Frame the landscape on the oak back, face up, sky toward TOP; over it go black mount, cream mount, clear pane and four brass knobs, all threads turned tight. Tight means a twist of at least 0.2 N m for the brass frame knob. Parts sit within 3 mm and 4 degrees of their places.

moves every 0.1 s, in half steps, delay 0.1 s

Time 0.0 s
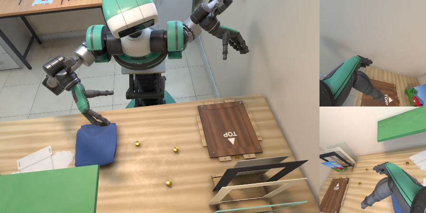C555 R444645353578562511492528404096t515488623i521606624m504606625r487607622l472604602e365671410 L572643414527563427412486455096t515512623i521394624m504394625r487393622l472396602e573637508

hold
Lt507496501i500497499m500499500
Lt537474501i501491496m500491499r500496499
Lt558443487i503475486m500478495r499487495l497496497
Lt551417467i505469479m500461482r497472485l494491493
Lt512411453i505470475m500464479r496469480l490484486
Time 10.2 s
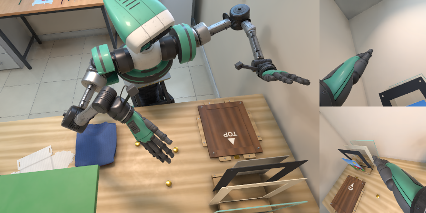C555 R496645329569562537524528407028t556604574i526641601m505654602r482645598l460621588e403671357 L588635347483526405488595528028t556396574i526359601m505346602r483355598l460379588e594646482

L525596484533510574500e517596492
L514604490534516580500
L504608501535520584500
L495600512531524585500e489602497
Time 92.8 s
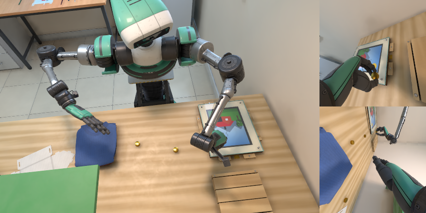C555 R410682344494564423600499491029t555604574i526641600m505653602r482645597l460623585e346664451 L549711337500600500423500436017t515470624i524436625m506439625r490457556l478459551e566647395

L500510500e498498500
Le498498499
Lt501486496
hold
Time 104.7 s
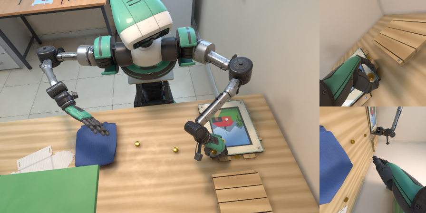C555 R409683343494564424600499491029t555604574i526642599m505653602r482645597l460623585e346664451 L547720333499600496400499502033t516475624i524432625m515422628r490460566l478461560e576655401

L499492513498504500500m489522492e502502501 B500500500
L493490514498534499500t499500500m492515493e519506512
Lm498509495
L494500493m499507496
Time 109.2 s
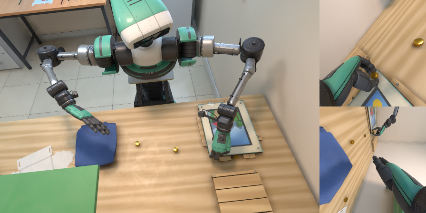C555 R410682344494564423600499491030t555604574i527644597m505653602r482645597l460623585e346664451 L549720337501600499534500594017t519469624i523431626m505441625r490460560l479460554e599656432

L493504506502584501500m500507497l500499498e495526481
L492504508504592501500t500480493i500517495m500506497r500499498l500499498e489536464
L489504513509600502500e478532446
L486504518509610502500t504488495m500501499r500499499l500499499e465520426
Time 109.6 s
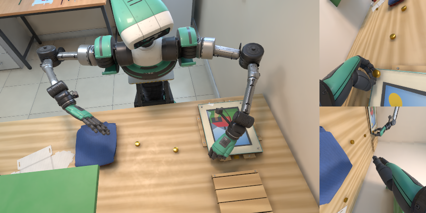C555 R410682343493564424600499491030t555604574i527644597m505653602r482645597l460623585e346664451 L551720335502600497581500558005t513460621i520429626m505449621r490459557l478459552e598661429

L485502522509620502500t503490496i503519495m500502499e451514409
L484502527510628500500r499499499e436512400
L498492507498500500500r499499499 B500500500
L501492512498484500500i506514496m501501500r499499499e510500514
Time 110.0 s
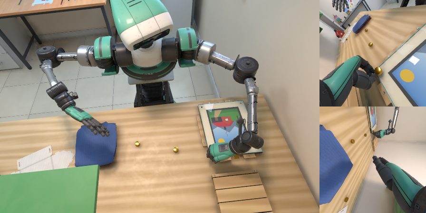C555 R409683342493565424600499491030t555604574i527644597m505653602r482645597l460623585e346664451 L549720331501600495599499489000t517452618i518439624m505450621r490458556l478458551e588664411

Lt500495499i502508498m500503500
Li500509497
Li500510497r500499500
L500498510t500495498m500503498
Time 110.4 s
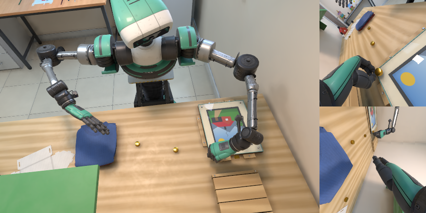C555 R409682344493564424600499491030t555604574i527644597m505653602r482645597l460623585e346663452 L550719332501600492600499500000t517452619i522441624m505450622r490458556l478458551e589663413

L502496510t500493497i500510497m500505498
L501498506i499510497
hold
L499500504t500493497m500505498
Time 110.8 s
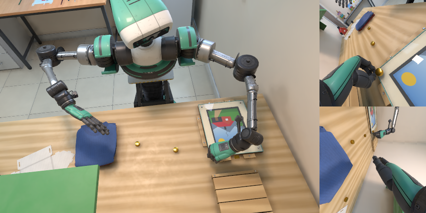C555 R409682344494564424600499491030t555604574i527644597m505653602r482645597l460623585e346663451 L550719331501600493600499500000t517451619i523443625m505451622r490457556l478458551e589664413

hold
L499500502i499511496
Lt500497499i499507497m500501499r500500501
Lt499511503i500497500m501489502r500501502l500501501
L501498504502498501500t498525505i501486501m501483502r500501505l501502505
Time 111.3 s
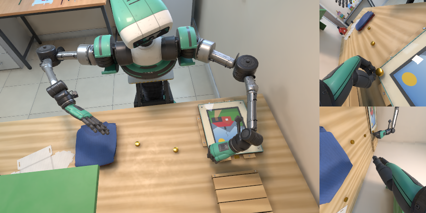C555 R409682344494564423600499491030t555604574i527644597m505653602r482645597l460623585e346663451 L549719331501600493600499500000t517451619i523444625m506452622r490457556l478458551e588664412

L501498504502496501500t498529505i501483501m501479503r500502508l501502508
L499484502502498500500i501483500m500482501
R500500500 L498462500502502500500i500493500m500489501r500501504
L498460500502504500500r500500502
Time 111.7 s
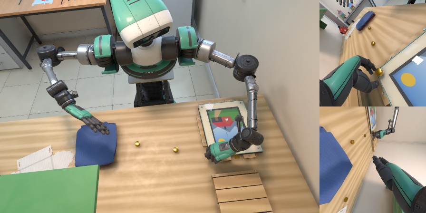C555 R409682344494564423600499491030t555604574i527644597m505653602r482645597l460623585e346663451 L550718331501600494600499501033t515477625i524427626m507431625r490459564l479461558e588663412

L498478500r500501501
hold
hold
hold
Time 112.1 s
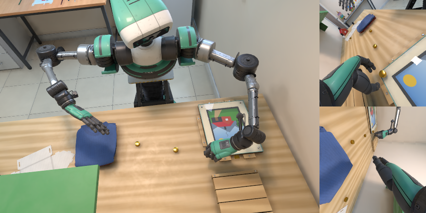C555 R409682344494564423600499491030t555604574i527644597m505653602r482645597l460623585e346663451 L549713331501600495600499499041t515481625i524425626m506426625r490460566l479460559e588662412

hold
hold
L498502500
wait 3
L500502518504500501500t500497500i500503500m500503500
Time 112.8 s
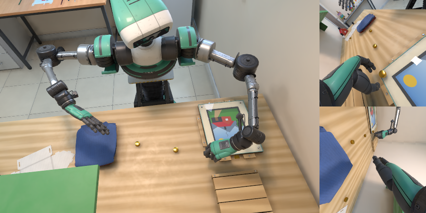C555 R409682344494564423600499491030t555604574i527644597m505653602r482645597l460623585e346663451 L549713331501600495600499499041t515481625i524425626m506426625r490460566l479460559e588662412

L500508535507500502500t500493499
L499516531507500502500t500497500m500502500
L498520519505498503500m500501500
L499524506i500501500
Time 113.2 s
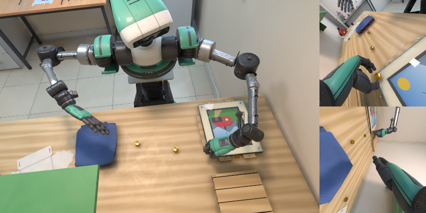C555 R409682344494564423600499491030t555604574i527644597m505653602r482645597l460623585e346663451 L549715336500600498600500499033t515476624i524428626m506428625r490460566l479460559e590663415

L500524502e500502498
L500516500
hold
hold
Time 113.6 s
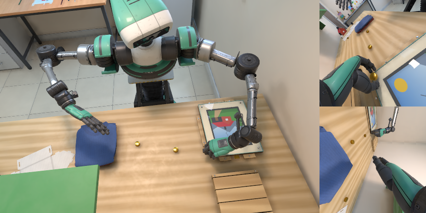C555 R409682344494564423600499491030t555604574i527644597m505653602r482645597l460623585e346663451 L549720337499600499600501500034t515478625i524429626m506429625r490460566l479460559e590664415

hold
L500502502500454500500t500501499i500499500m500499500
L500504502500408498500
L501504504500392500500
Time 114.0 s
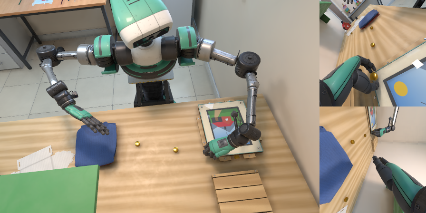C555 R409682344494564424600499491030t555604574i527644597m505653602r482645597l460623585e346663451 L549720337500600500598500521034t514478624i524429626m506428625r490460566l479460559e592664417

L499502502499400502500t501502500e528484563
L498502500499406502500t501501501
L498502500498410500500t502501501
L498502500498414500500
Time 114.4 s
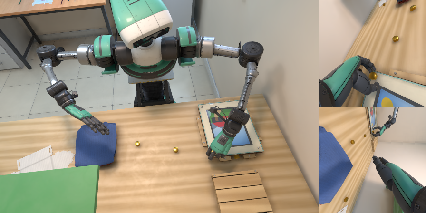C555 R409682344494564423600499491030t555604574i527644597m505653602r482645597l460623585e346664451 L549720337500600500560500580037t513479624i524428626m506427625r490460566l479460559e599661431

L498502500498414500500
L498502500500410500500t503500500
L498502499500406500500t503500500
L498502499498396499500t504500500
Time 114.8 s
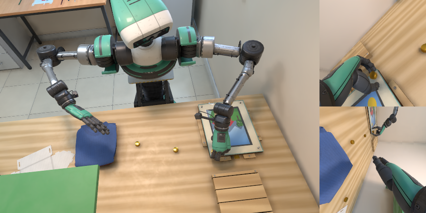C555 R409682344494564423600499491030t555604574i527644597m505653602r482645597l460623585e346664451 L549720338499600501501499600037t514479624i524428626m506427625r490460566l479460559e599660432

L498500499498386499500
L495500497498382499500e453488409
L498500499500380498500
L500498502501380498500t499499500m499506499
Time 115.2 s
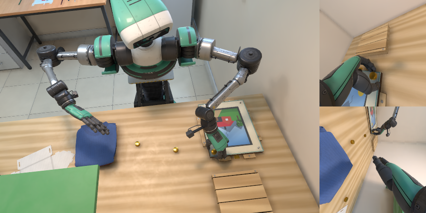C555 R409682344493564424600499491030t555604574i527644597m505653602r482645597l460623585e346664451 L548720337498600499429500571040t517479624i524428626m508421627r490460566l479460559e592659419

L501498506501380498500t498499500m497510498e433502420
L503500512503380497500m496513497e429488429
L505500519506378499500m493516496e423462437
L506500525506376499500t499500500m489518495e423456447
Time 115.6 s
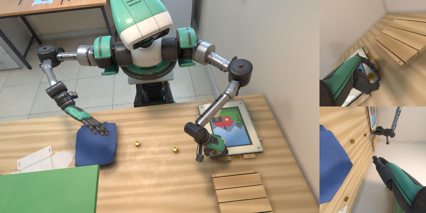C555 R409682343493564424600499490030t555604574i527644597m505653602r482645597l460623585e346664451 L547720333498600496400498496041t516479624i524429625m517418627r490460566l479460559e578658401

L505498538508382500500m488520494e435466460
L494490518500524500500t500501500i500496500m488518494e517510510 B500500500
L493486496t500501500m496505498e541520525
Lm498502499
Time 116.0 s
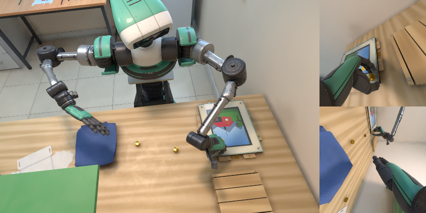C555 R409682344494564423600499491030t555604574i527644597m505653602r482645597l460623585e346664451 L549719334499600495403498474034t515479624i524428625m504432623r490460566l479460559e570652396

Lm498501500
Lm499499500
L498498500500498500500t500501500i500499500m500498500
L499496502500496500500m501498500
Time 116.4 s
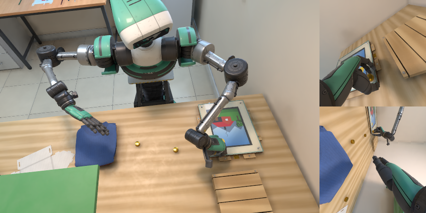C555 R409682344493564424600499491030t555604574i527644597m505653602r482645597l460623585e346664451 L548719332499600495403498477036t515480624i524427625m502430624r490460566l479460559e572654397

Lm501498501
L498500500500498500500m502498501
L498488500
L500464500500502500500m502498501
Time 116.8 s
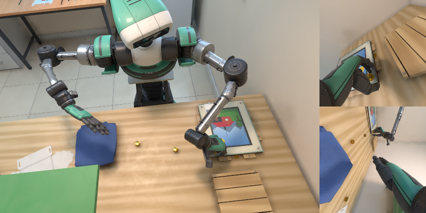C555 R409682344493564423600499490030t555604574i527644597m505653602r482645597l460623585e346664451 L548719332499600495403498475039t515480624i524426625m504427625r490460566l479460559e572654396

L500458500e499472506
L500476500
L500494500m501500500
hold
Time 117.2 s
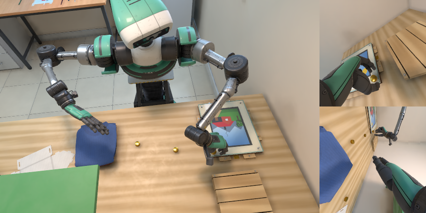C555 R409682344493564423600499490030t555604574i527644597m505653602r482645597l460623585e346663451 L548713332499600494403498476040t515480624i524426625m506426625r490460566l479460559e572650397

hold
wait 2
L500498502
hold
hold
